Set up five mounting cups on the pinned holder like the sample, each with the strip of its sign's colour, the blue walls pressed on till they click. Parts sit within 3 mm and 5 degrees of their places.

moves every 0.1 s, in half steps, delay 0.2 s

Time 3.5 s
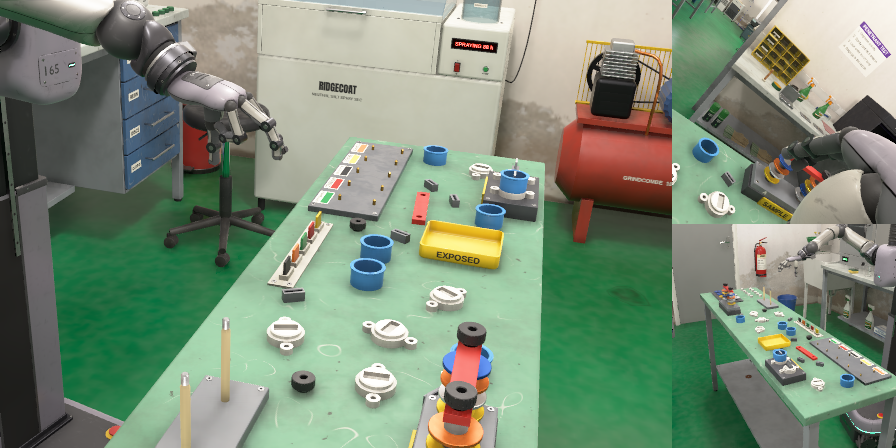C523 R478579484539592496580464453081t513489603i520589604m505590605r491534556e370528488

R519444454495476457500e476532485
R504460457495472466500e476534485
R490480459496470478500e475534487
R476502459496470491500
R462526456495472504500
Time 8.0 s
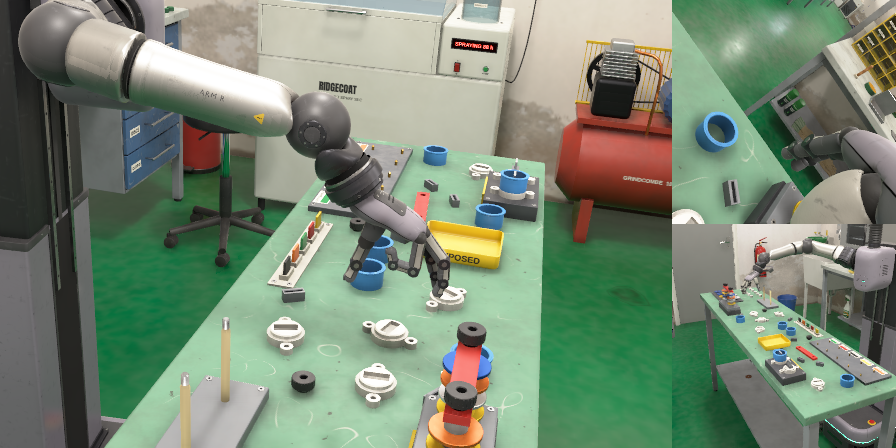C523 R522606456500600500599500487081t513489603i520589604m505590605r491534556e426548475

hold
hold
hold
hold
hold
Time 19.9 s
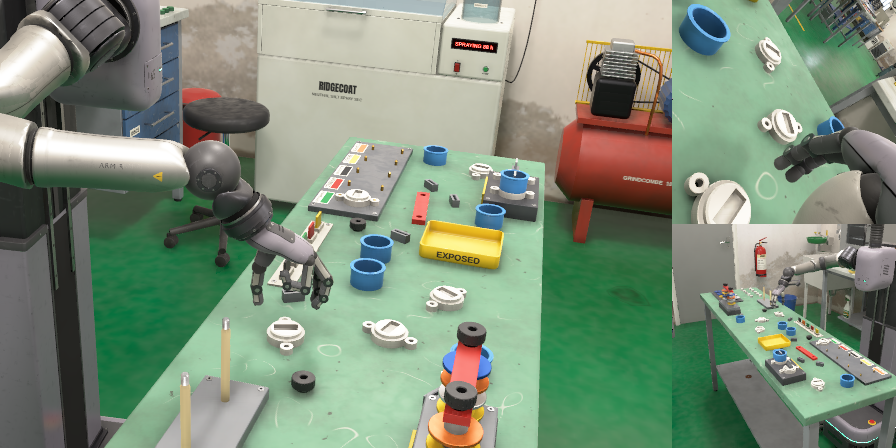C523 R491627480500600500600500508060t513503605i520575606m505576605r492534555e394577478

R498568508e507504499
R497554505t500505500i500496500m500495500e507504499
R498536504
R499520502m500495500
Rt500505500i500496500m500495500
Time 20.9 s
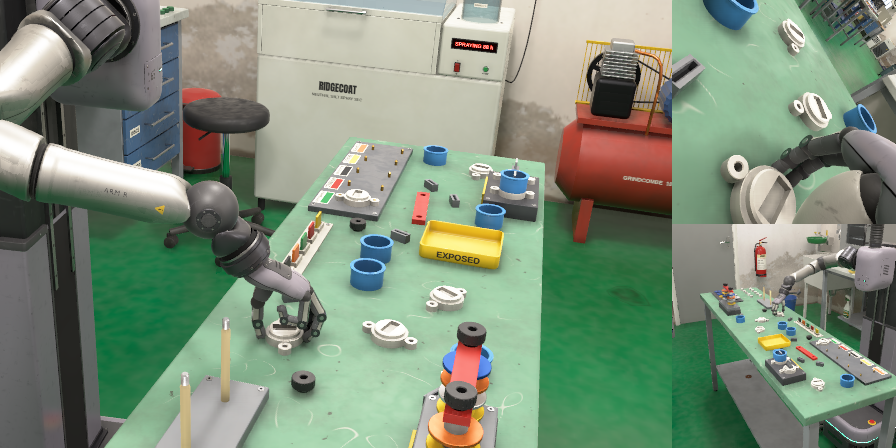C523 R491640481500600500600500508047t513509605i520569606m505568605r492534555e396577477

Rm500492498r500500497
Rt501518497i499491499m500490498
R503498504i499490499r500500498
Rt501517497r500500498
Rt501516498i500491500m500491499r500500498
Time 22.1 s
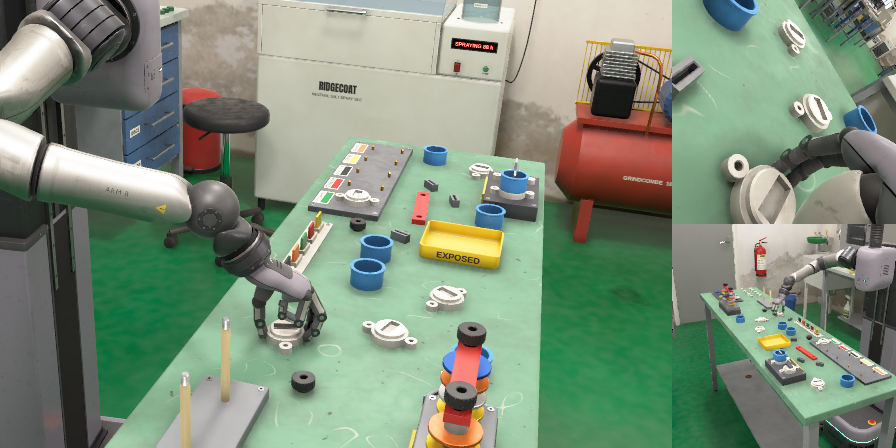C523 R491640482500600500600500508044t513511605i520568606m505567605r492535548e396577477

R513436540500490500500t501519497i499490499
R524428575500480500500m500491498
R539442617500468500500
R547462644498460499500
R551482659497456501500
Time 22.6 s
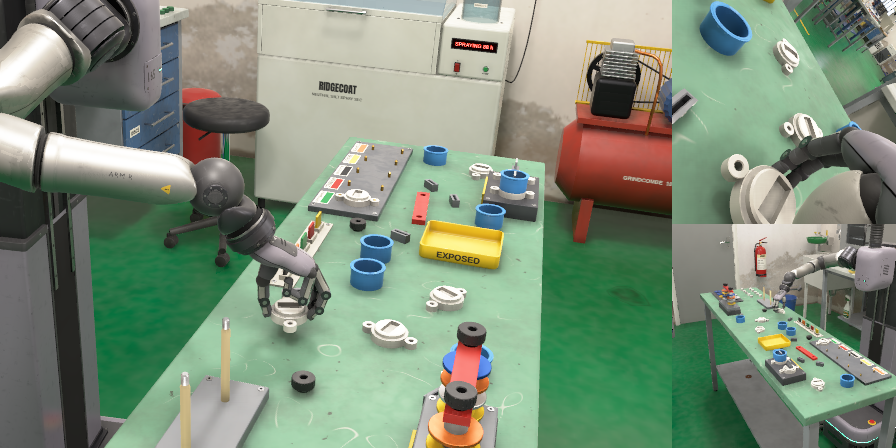C523 R493632486500600500599500512043t513511605i520567606m505567605r492536547e397575477

R550494665499454502500
R547500671501454503500e681362528
R546504677502452501500
R543504682504452502500
R542502684504452500500
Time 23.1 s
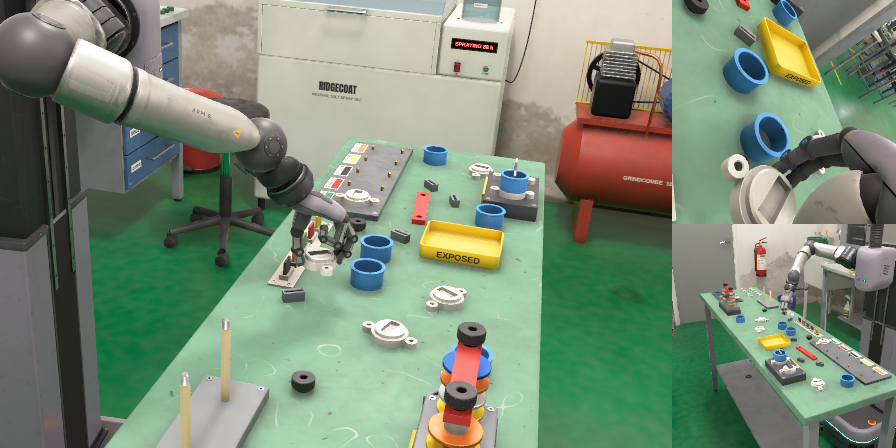C523 R502627515500600498592500539043t513511605i520567606m505566605r492536547e423549474

R540502683503452499500
R541500681503454499500
R540500680503454499500
R538500679502454501500e617486630
R535500680500454500500e601504627
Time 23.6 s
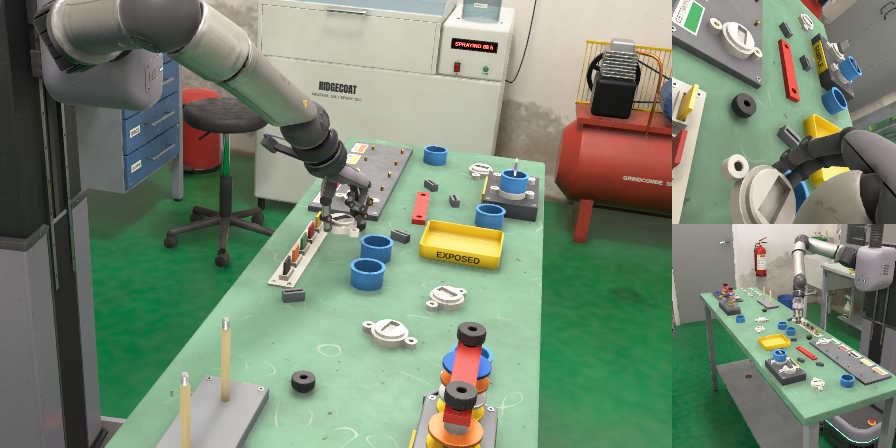C523 R511628549500600499575501566043t513511605i520567606m505566605r492536547e454540489

R535498680501456498500e585534614
R533498679501456498500
R530498678503456499500
R526498671502458501500
R523498660502460501500
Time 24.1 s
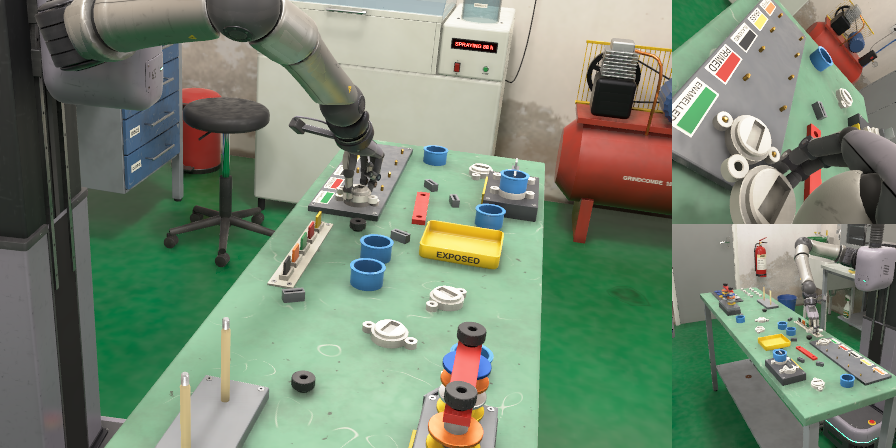C523 R519628584500600499551501586043t513511605i520567606m505566605r492536547e474542513

R518498631503468499500
R512500599503476499500
R507500560
R502500530501492498500
hold
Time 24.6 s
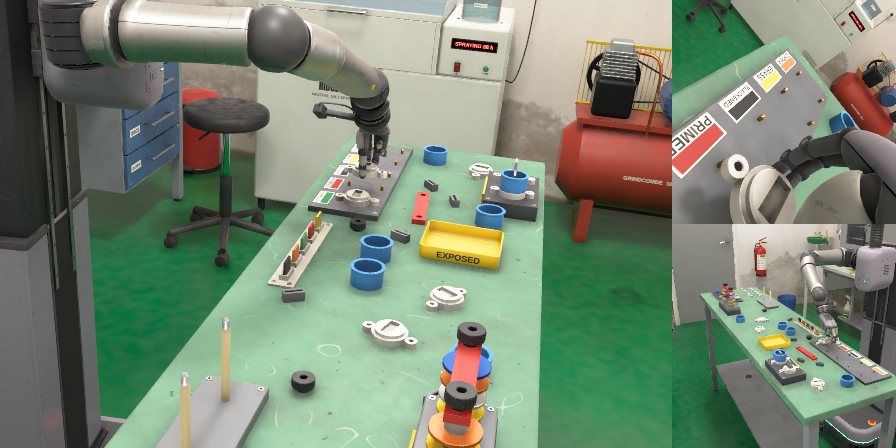C523 R523628613500600500529501596043t513511605i520567606m505566605r492536547e482556533

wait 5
R498498499
hold
R498498499
hold
hold
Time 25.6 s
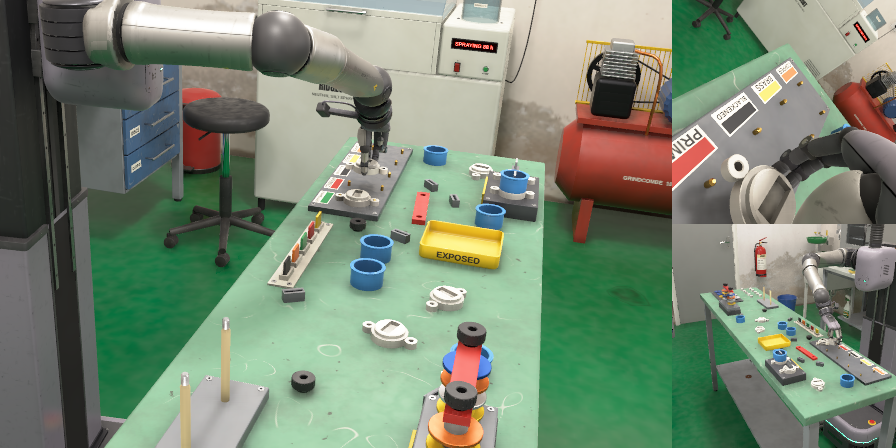C523 R524628617500600500525500597043t513511605i520567606m505566605r492536547e482558536

R500520500500496500500
R502538501500492500500e501544507
R502544501
R500538500
R500528500
R497524501
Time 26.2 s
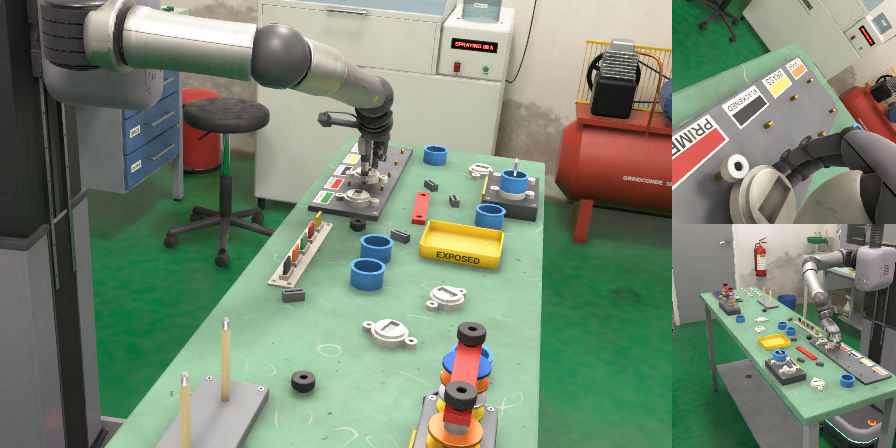C523 R524634617500600500522500598043t513511605i520567606m505566605r492536547e482562536

hold
R500510500
hold
hold
hold
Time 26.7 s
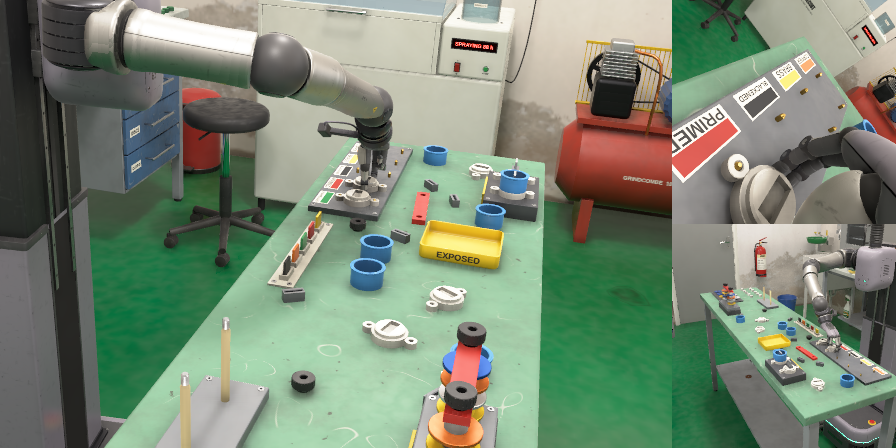C523 R524637617500600500522500598043t513511605i520567606m505566605r492536547e482565537

Rt500510499i500495500m500495499
Rt500501500i500500501m500499500
Rt500498500i500502500m500502500
Rt500497500i500503500m500503500
Rt500496500i500504499m500504500
Rt500495500i500505500m500506500r500499502
Ri500506500r500499504
Ri500502500r500499504
Rm500502500r500499505
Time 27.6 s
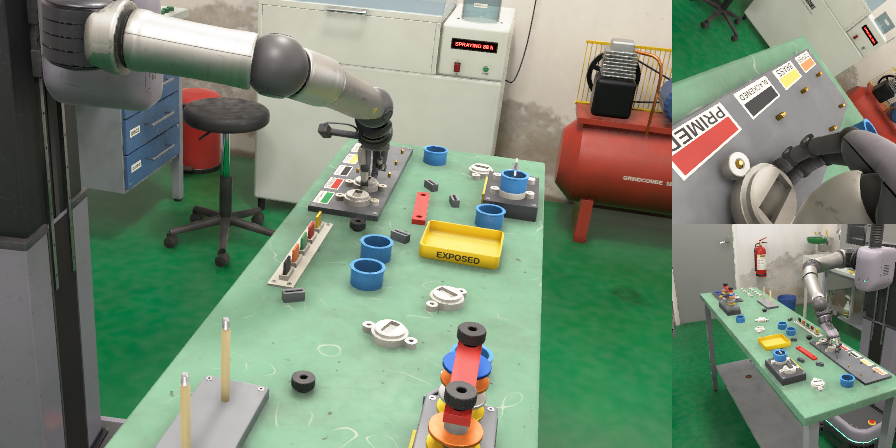C523 R524638617500600500522500598054t513506605i520573606m505572605r492535548e482566537

Rr500499504
R497486501r500499504
R497466501m500501500r500500502
R500448482500506500500t499508500i500493500m500492500
R503436445500520500500t499512500i500489500m500488500
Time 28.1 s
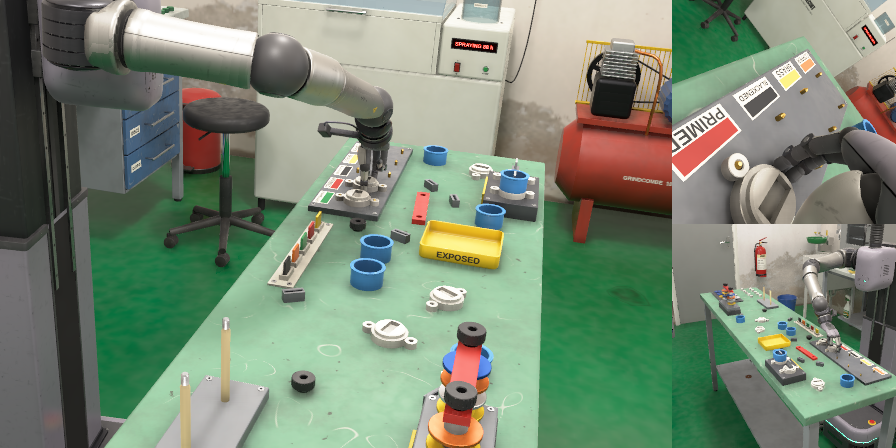C523 R524637617500600500522500598057t513504605i520574606m505575605r492534555e482565537

R506444402500536500500i500489500m500488500e486422418
R508460362500550500500t500510500i500488500m500488500e472414398
R508478340500560500500t500505500i500494500m500495500e462412399
R509490329500564500500i500495500m500495500
R509496327502566501500t500504500
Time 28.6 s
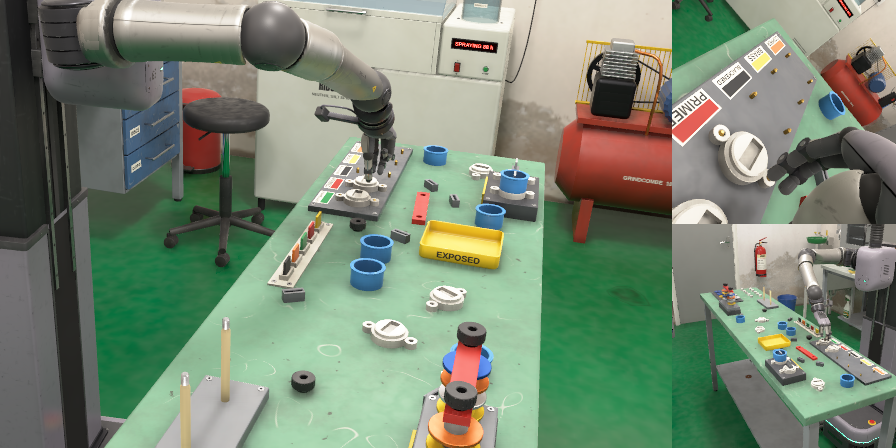C523 R526627601501600500540500592031t512517605i520561606m505560605r492534555e481553526

R510496325501566503500t501503499i499496499m500497499e450418440
R510496323501566503500t500503500i500499500m500499500e446442434
R510496323499566502500e441474418
R510498325500568500500i500501500e437500409
R511498326500568500500e431514406
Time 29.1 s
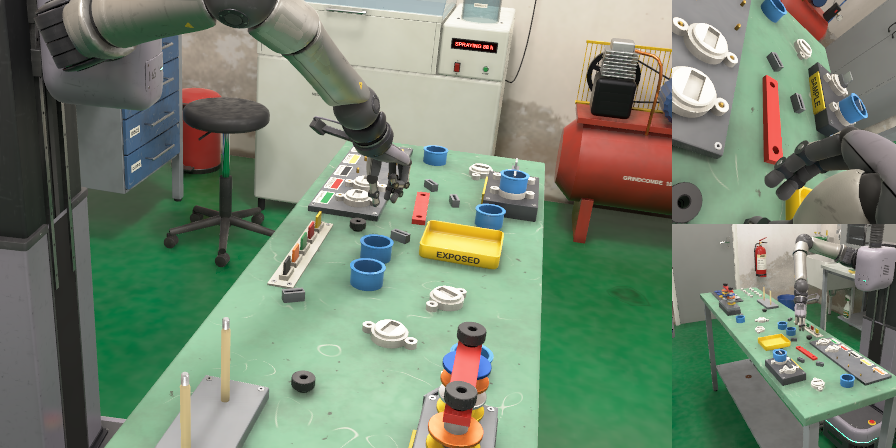C523 R528626567500600500576500566023t513521604i520556605m505557605r492534555e471537511

R512498324500568500500
R512498324500566500500
R512498324498566499500
R511498326498566499500
R512498324498566499500
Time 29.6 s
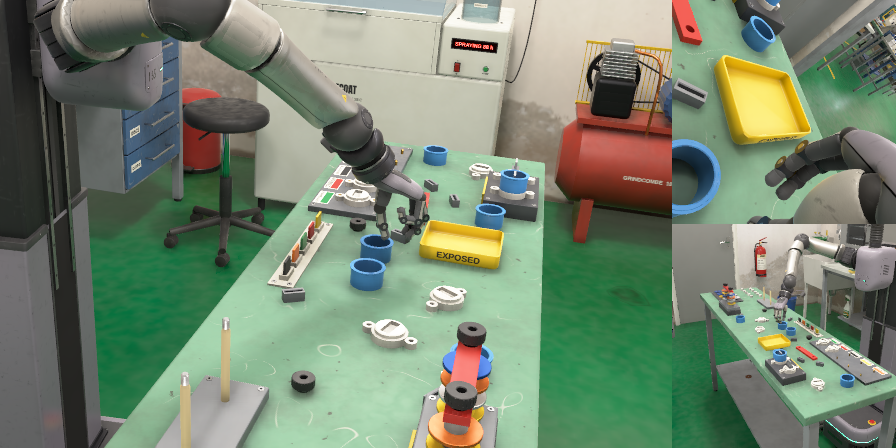C523 R531626532500600500597500526023t512522605i520557605m505557605r492534555e459538494

R512498324500566500500
R512498324500566500500
R512498324500566500500
R510498323497566501500
R510498323497566501500e506526497
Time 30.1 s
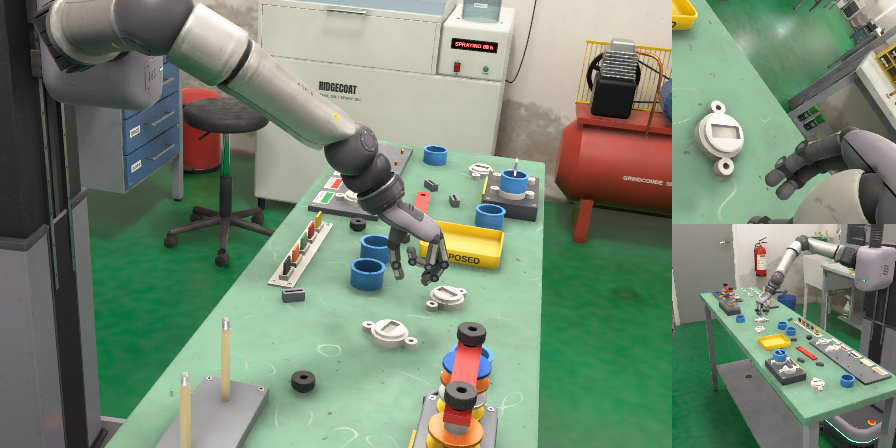C523 R534626497500600501598500481023t512522605i520557605m505557605r492534555e450541486

R510498327498566499500e515532501
R511498335498562499500e525538508
R509498356498556499500e529540513
R507496386498544499500
R505496424500530500500
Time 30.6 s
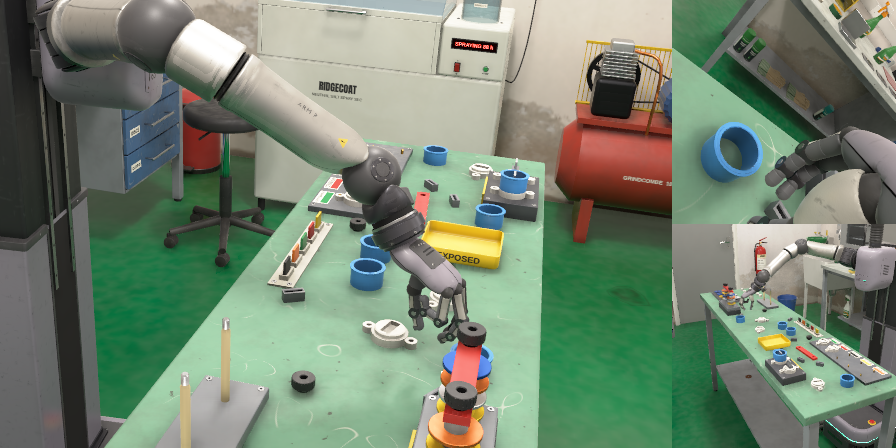C523 R536626462500600500580500441023t512522605i520557605m505557605r492534555e451546485

R501496458
hold
hold
hold
hold
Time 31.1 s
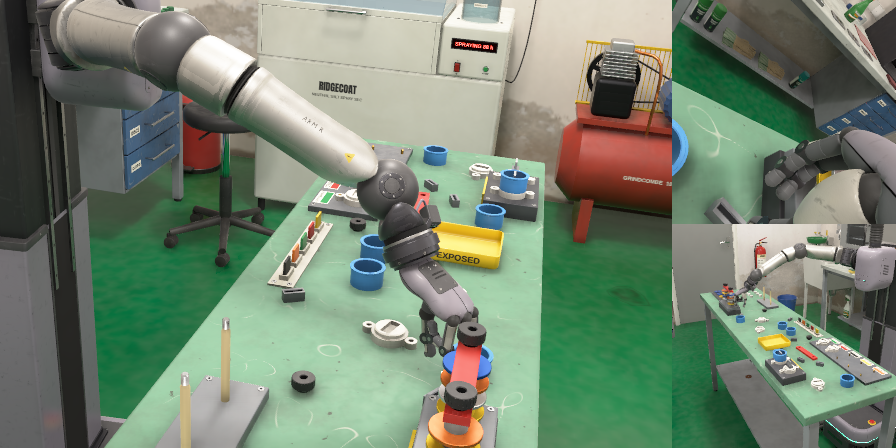C523 R537626449500600500569500428023t512522605i520557605m505557605r492534555e455551487

hold
hold
hold
R501496503
hold
hold
R498498504
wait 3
R496528503498502499500
R494558503
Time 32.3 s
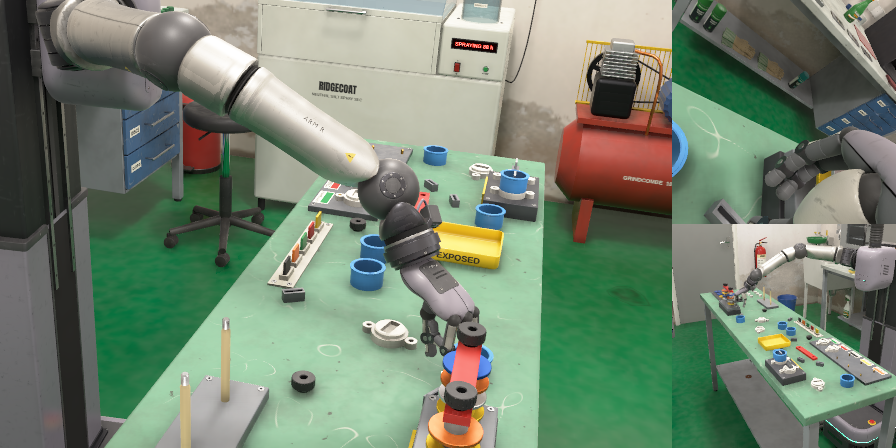C523 R538626450500600500569500428023t512522605i520557605m505557605r492534555e455551488

R494572503
R496564503500502500500t500505500i500496500m500496500
R498544504t500506500m500495500
R496526503t500506500i500495500m500495500
R498512504t500506500i500495500m500495500
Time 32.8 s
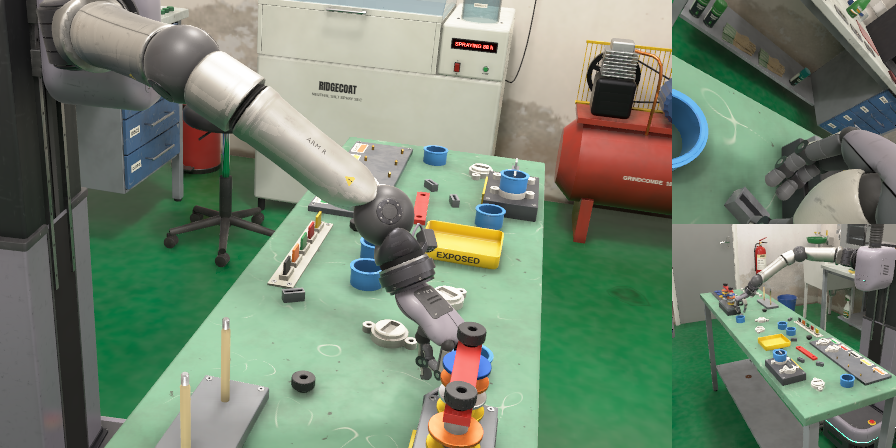C523 R537635450500600500569500427022t512522605i520556605m505556605r492534555e458556489

Rt500505500i500495500m500495500
R499500502t500501500i500499500m500499500
Rt501508497i500498499m500497498
Rt502515495i499495498m499495497r500500498
Rt502519492i499493497m499492496
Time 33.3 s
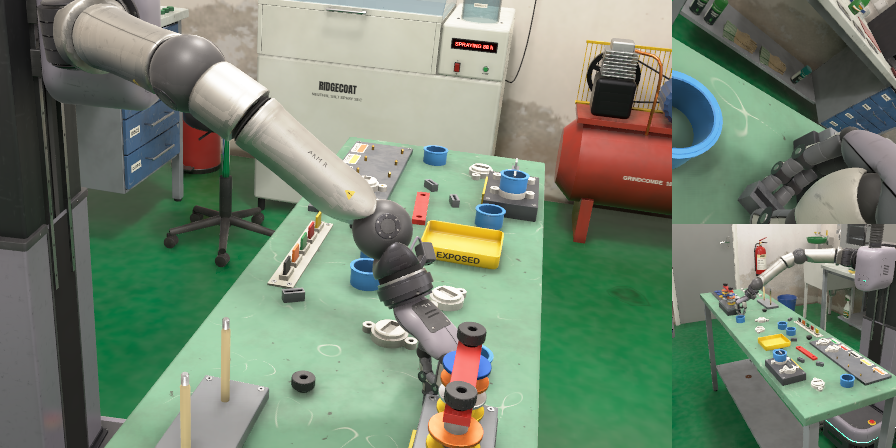C523 R537639450500600500568500427011t512527606i520551606m506551606r492534555e459558490

R499496502t502517493i499492497r500500497
R498478504m500491496
R497456510i498491497r500500498
R494426533500496500500r500500498e472440481
R491412565500494500500e461422480
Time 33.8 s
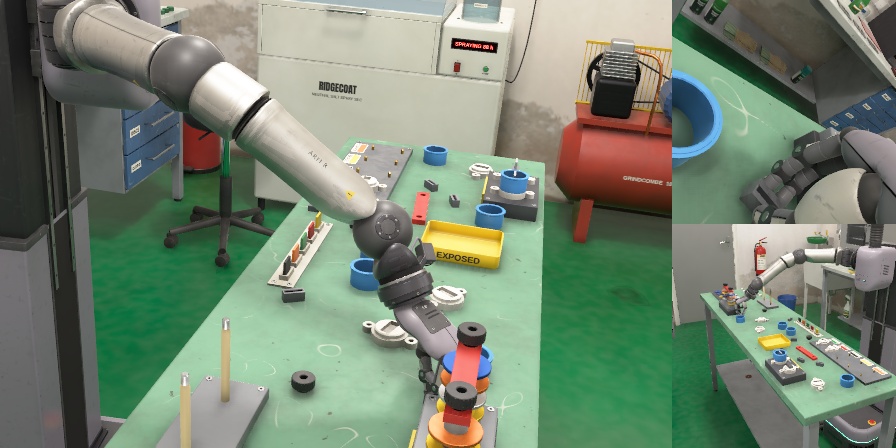C523 R537639450500600500568500427009t513530604i520551605m505551605r492534552e459558490

R484422604500488500500r500500498e459416483
R482444639498484499500e464426491
R478470660498482499500r500500498
R479486671500482500500
R479494676500482500500
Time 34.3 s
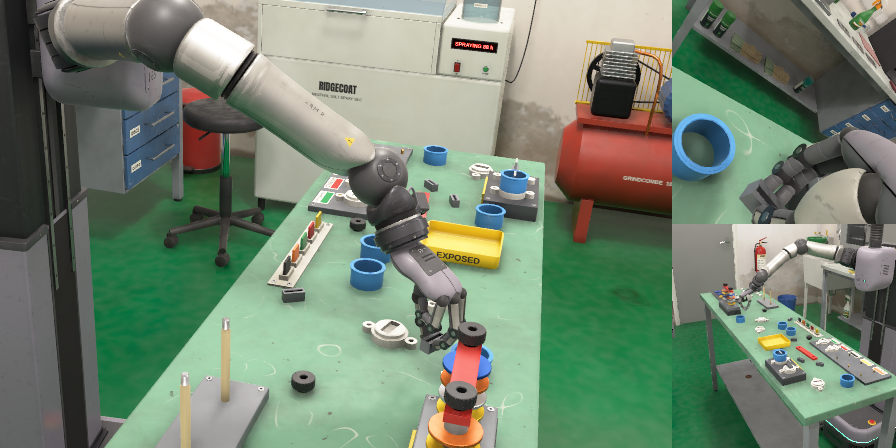C523 R535625463500600500572500431009t513529604i519551605m506551605r492534550e453544487

R478496678500480500500r500501499
R476498677500480500500e524476528
R476498677500480500500e532480534
R476498677500482500500e541486542
R476500677500482500500t501516494r500501499
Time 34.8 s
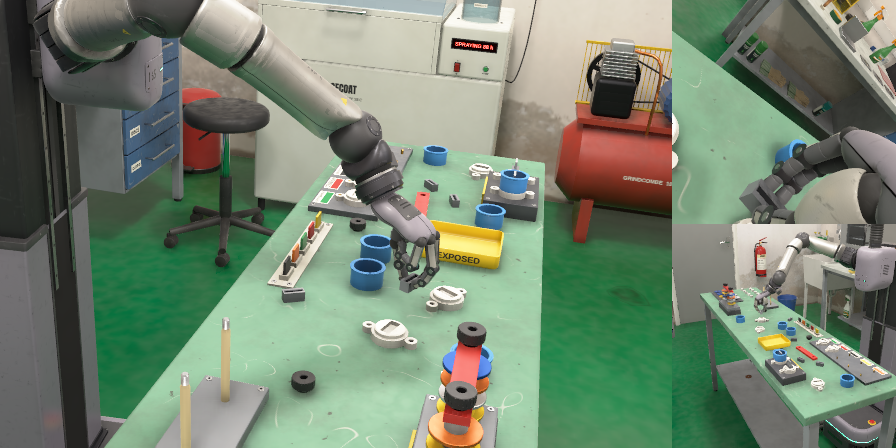C523 R531624497501600499580499440009t513529604i519551605m506551605r492535548e454536491

R476500677500480500500
R476500677500480500500
R477500675501480498500
R477500675501480498500
R477500675500480500500e557506595
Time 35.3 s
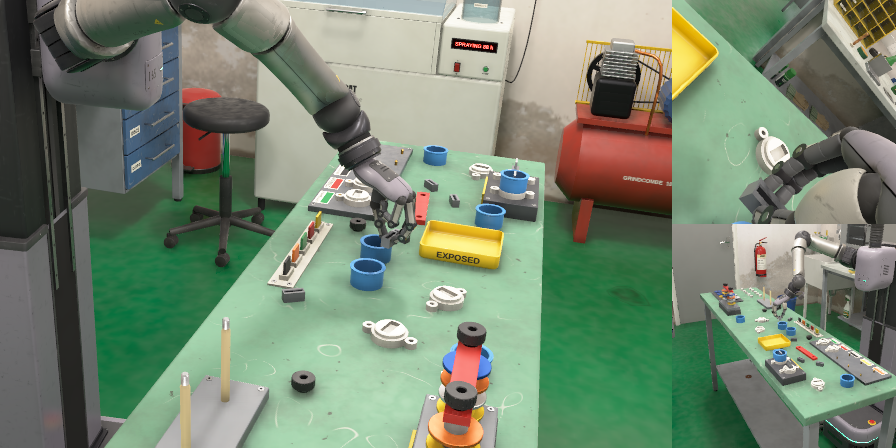C523 R527624531501600499587498451009t513529604i519551605m506551605r492536547e463533501

R478498678500482500500
R478500678500482500500
R479500676500482500500
R477500671502482501500e534520612
R477498657502482501500e525522603
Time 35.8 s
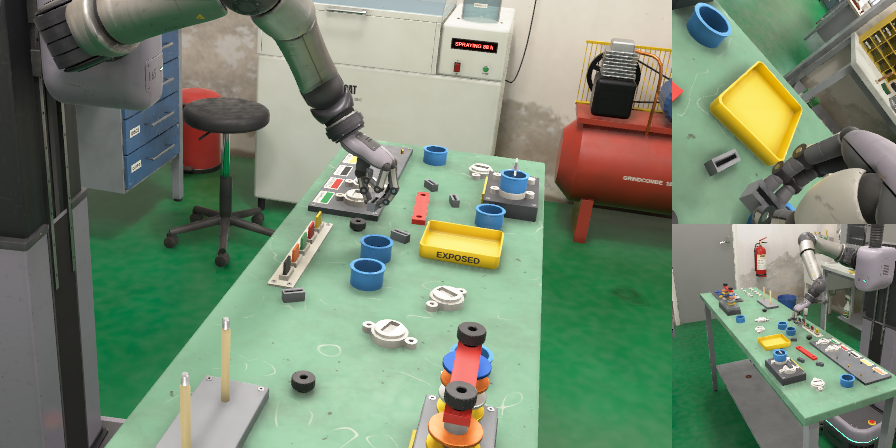C523 R523624565502600498593498463009t513529604i519551605m506551605r492536547e474534521

R479500631503484499500
R485498598501488498500
R490500562
hold
hold
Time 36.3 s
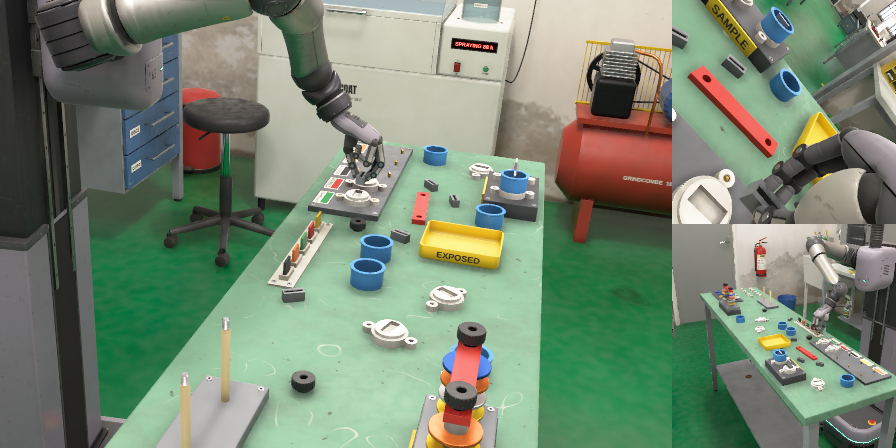C523 R519624594502600499596498473009t513529604i519551605m506551605r492536547e480537540

hold
hold
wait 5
R498520499500498500500
R497538501500496500500
R497544501
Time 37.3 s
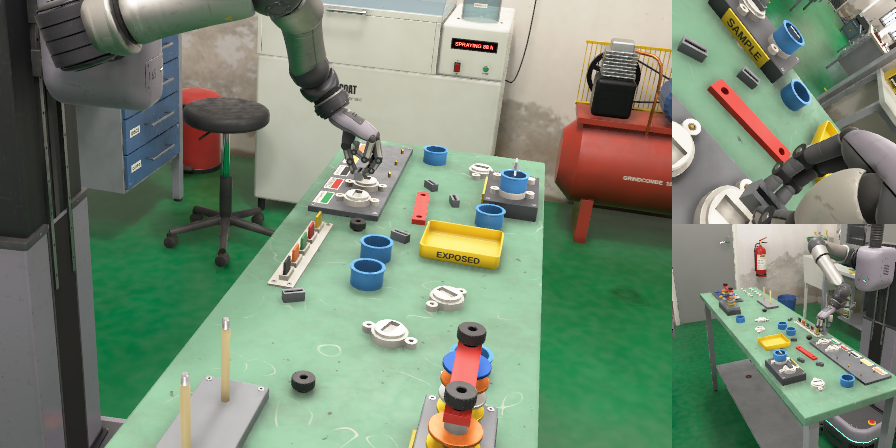C523 R519624598502600499597498475009t513529604i519551605m506551605r492536547e480538543

R499538502
R499528502
R497522501
R498514499
hold
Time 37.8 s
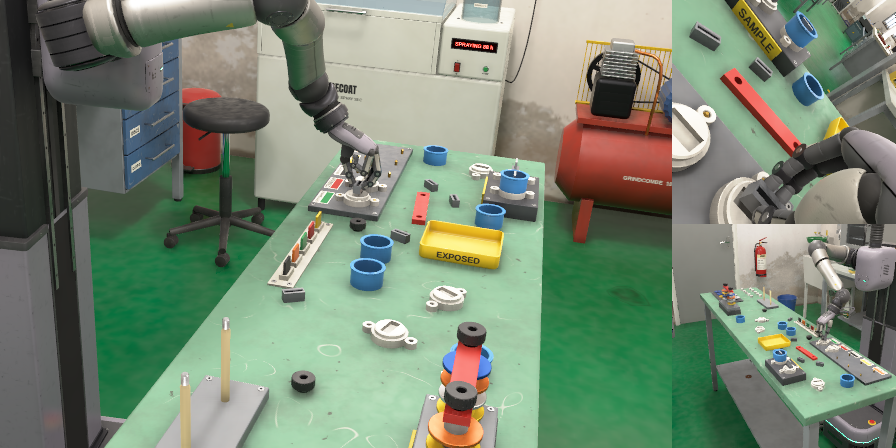C523 R519631598502600499597498476009t513529604i519551605m506551605r492536547e481542545

hold
R499500502
hold
hold
Rt501512496i500494498m499493497
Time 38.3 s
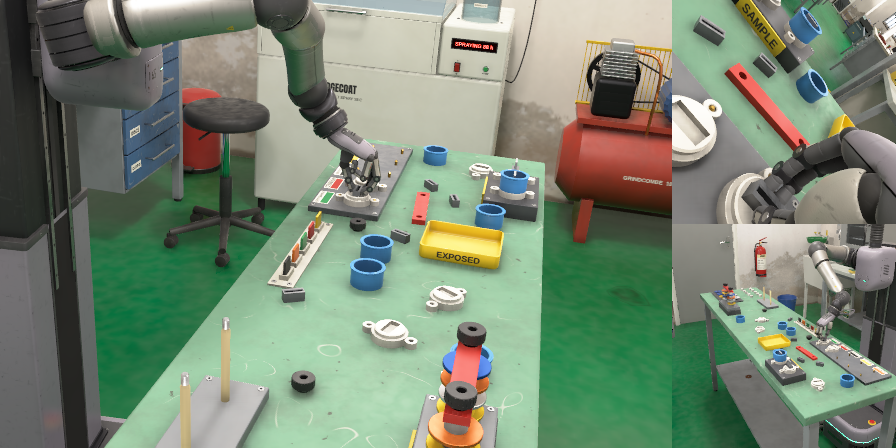C523 R519633598502600499597498476009t513529604i519551605m506551605r492536547e481543545

Rt500504499i500498499m500498499
Rt500499500i500501500m500501500
Rt500498500i499502500m500502500
Rt500497500i499504500m500503500
Rm500503500
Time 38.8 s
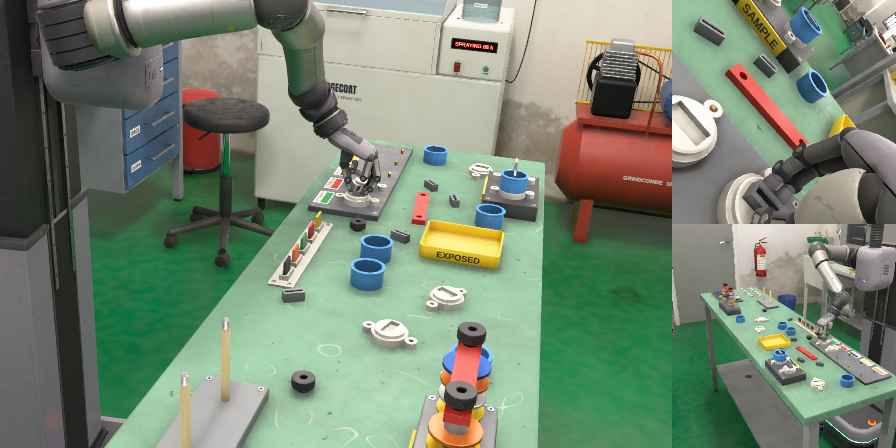C523 R519633598502600499597498476012t512528604i520552605m506552605r492536547e481543545

Ri500502500
Rt500498500r500499504
R498494499i501500500
R498478499t500498500r500499504e498492490
R497458494t500501500i501497500m499498500r500499506
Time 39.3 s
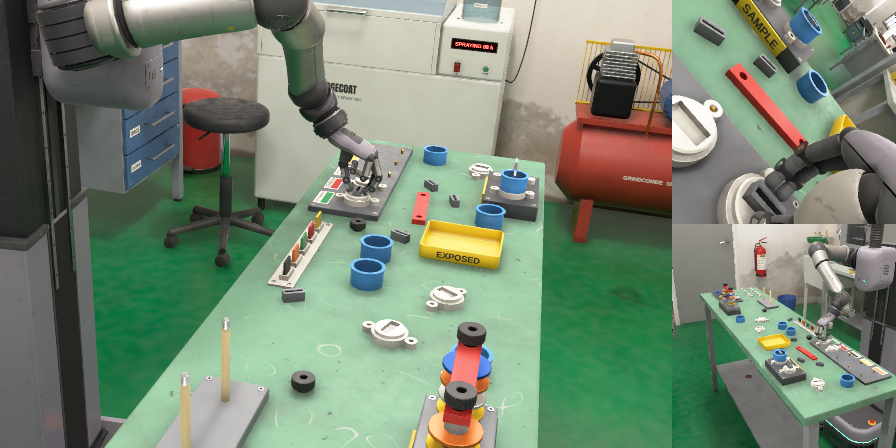C523 R519633598502600499597498476018t512525604i519555605m506555605r492535549e481543545

R487444460t501504499i500499500m499498499r500499504
R473442421t500502500i500498500m500498500r500499504
R459458380t501505499m500497499r500500501e468444391
R446474355499500502500t500500501m500499500e460454373
R434488344501502503500t500504499i499498499m500498499
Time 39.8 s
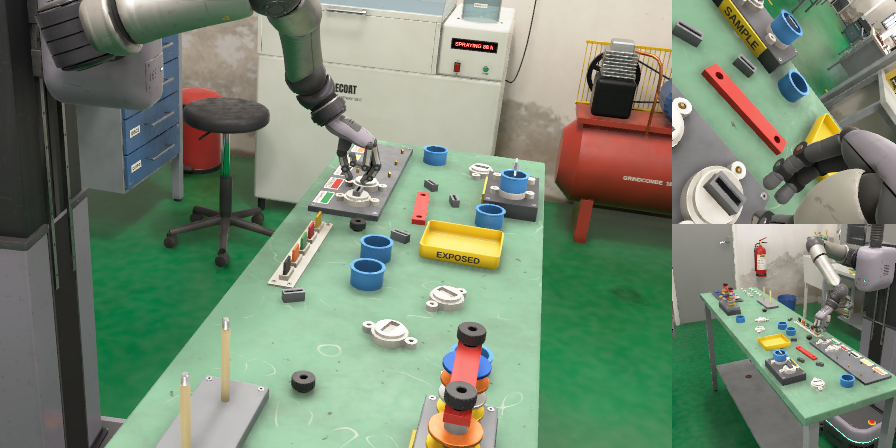C523 R517625591502600499597498476014t513526604i520553605m505553605r492534555e479537539

R425494344t500498500i500501500m500501500
R420498350501502503500i500500501m500501501
R420500364t500497501m500501501
R431500390
R445500420499502502500
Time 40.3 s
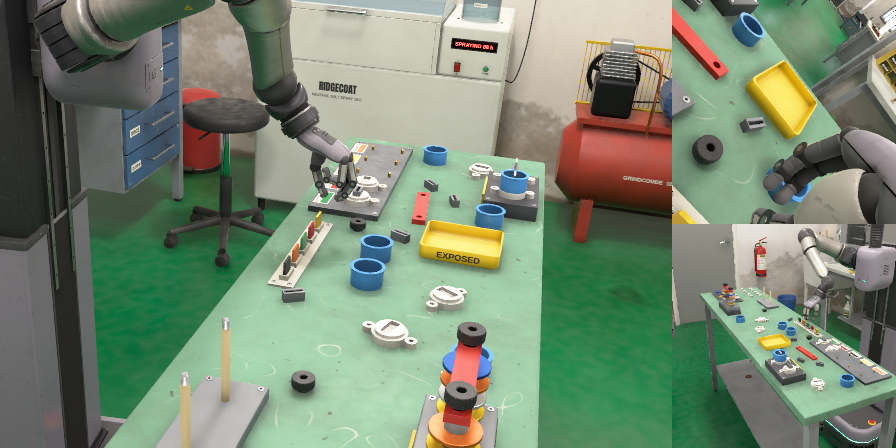C523 R504623560501600500597499476013t513527604i520553605m505553605r492534555e469529513

R466500453
hold
R495498493499500502500
R498498499
hold
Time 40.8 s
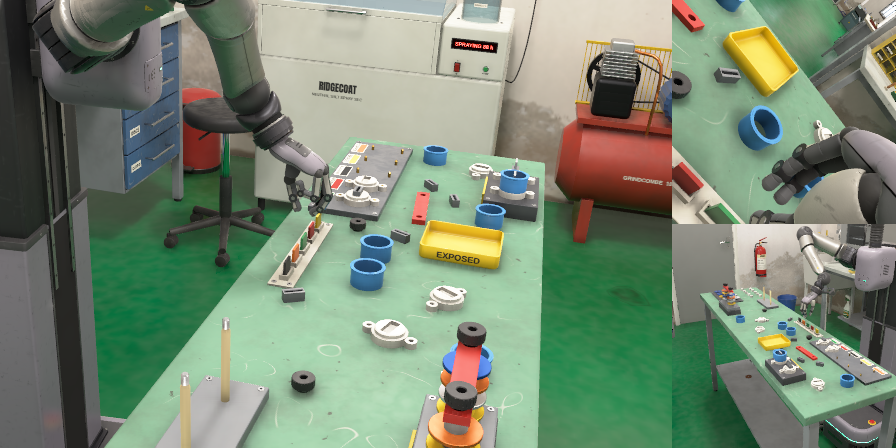C523 R496623547501600500597499475014t513526605i520553606m505553605r492534555e458528499

hold
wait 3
R500500504
hold
hold
hold
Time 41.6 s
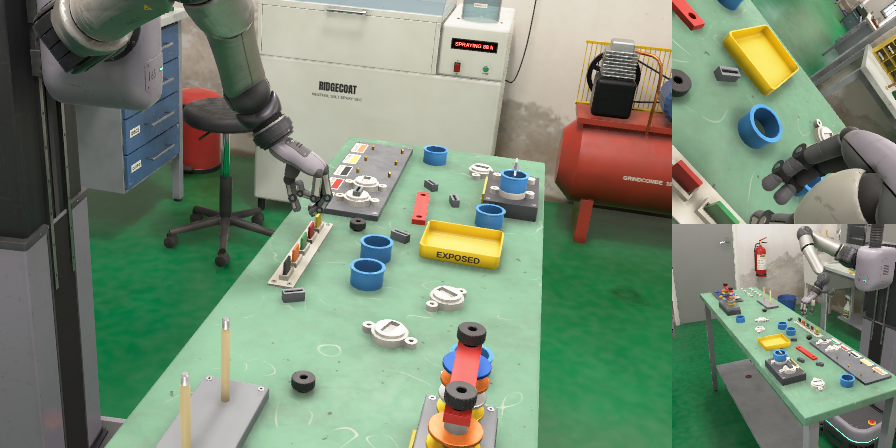C523 R496623547500600500597500475014t513526605i520553606m505553605r492534555e458528499

hold
R500530504
R498558508
R498572508
R497564505t500505500i500494500m500496500
R499544502t500506500i500493500m500495500
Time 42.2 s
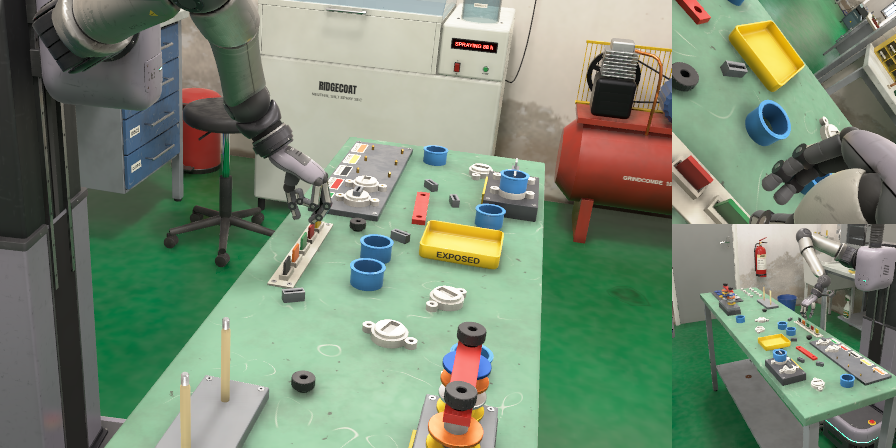C523 R495628547500600500597500475014t513526605i520553606m505553605r492534555e460531500

R497528501t500506500i500493499m500495500
R499514502t500506500i500493499m500495500
Rt500505500m500495500
Rt500500499i500499500m500495500
Rt500505498i499497499m500498499
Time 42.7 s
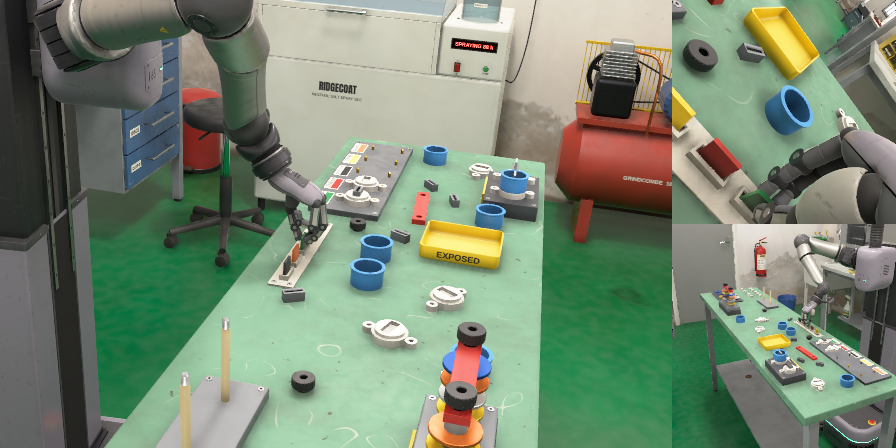C523 R495635548500600500597500475002t513532605i520545606m505547606r492534555e465538501

Rt501512495i498495497m500497497r500500498
Rt502519493i498492497m499495496
R499496502t502519492i498492496m499493496r500500497
R499478502t502517493
R503456508i497491496r500500498
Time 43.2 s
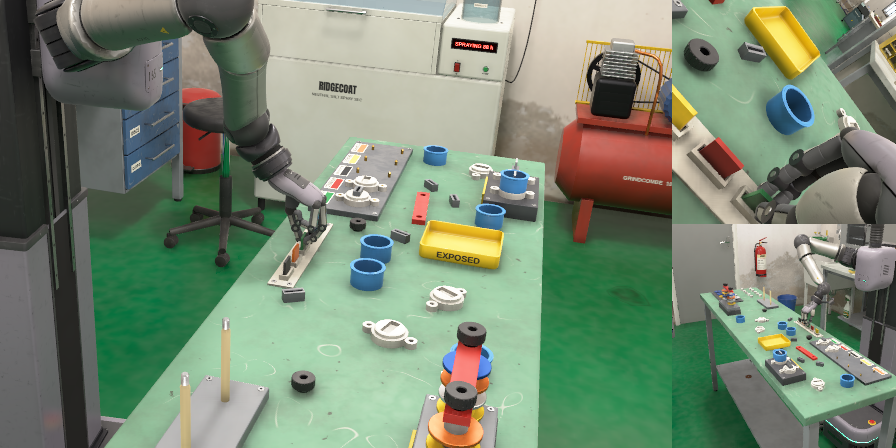C523 R495636548500600500597500475000t512533604i520545605m505546605r492534554e465538501

R518434534r500500498
R538424565r500500498
R561436604499500497500
R575458633t503516494r500500498
R578480653499500497500
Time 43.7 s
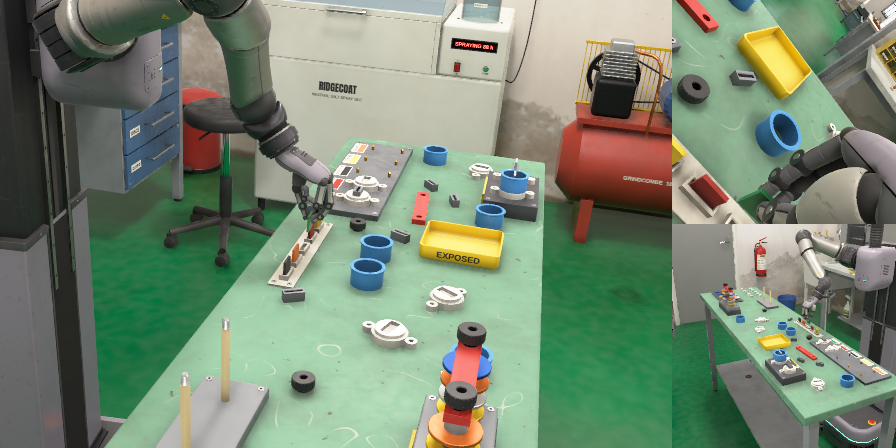C523 R499626553500600500597500475000t512534604i519545605m505546605r492534550e464532503

R576492663499500497500
R567496663500500496500r500501498e554534636
R557498656e541540625
R542498632
R529498601
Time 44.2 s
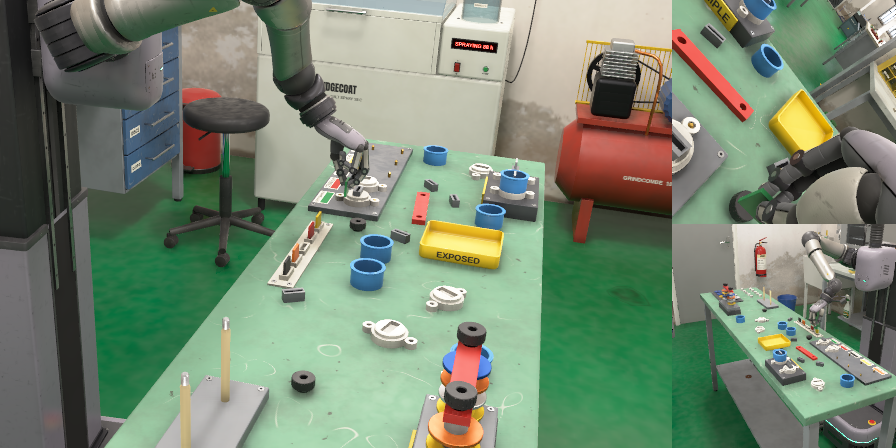C523 R514622582502600498597497475000t512534604i519545605m505546605r492534548e476532528

R515498562501500498500r500501499
hold
hold
hold
hold
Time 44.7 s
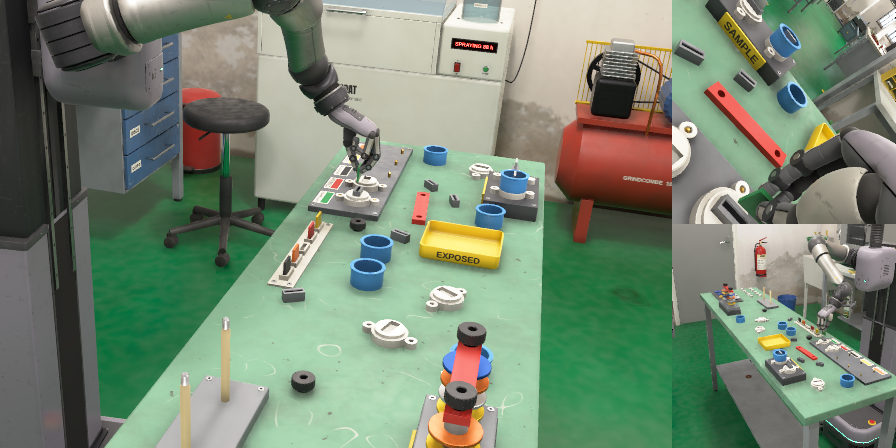C523 R519622598503600499597497475000t512534604i519545605m505546605r492536547e479537543

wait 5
R501508498500504500500
R501516498500508500500
R501522498500508500500
R500524500
R499522502
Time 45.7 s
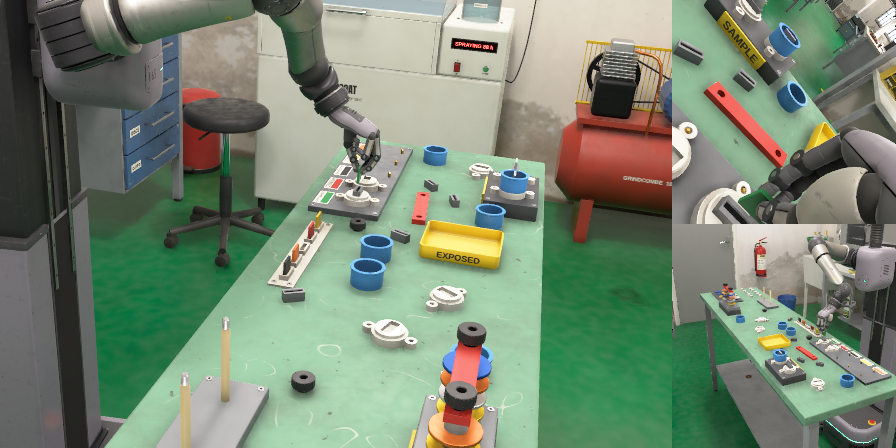C523 R519623598503600499596496473000t512534604i519545605m505546605r492536546e480538544

R497520501
R497514501
hold
hold
hold
